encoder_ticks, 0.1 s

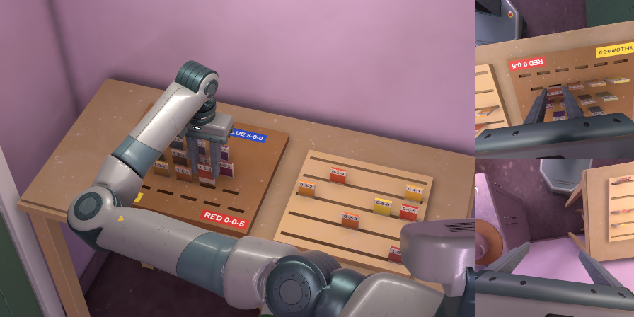R joints 103 11 -85 70 -81 102 -120, 681 -20 241, 0 0 -100, 0 100 0, 128. L joints -42 75 59 106 83 -108 20, 350 676 93, 0 -1 -100, -28 96 -1, 37. Torso joints 635. Base. Camera -500 -86 1316, 54 43 -72, 59 -81 -3
3219,2177,1085,2842,1130,3204,683,128,1570,2897,2717,3256,2996,820,2272,37,635,0,0,2048

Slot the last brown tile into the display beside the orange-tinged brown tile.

3219,2177,1085,2843,1130,3204,683,128,1562,2893,2713,3258,2989,831,2271,28,635,0,0,2048
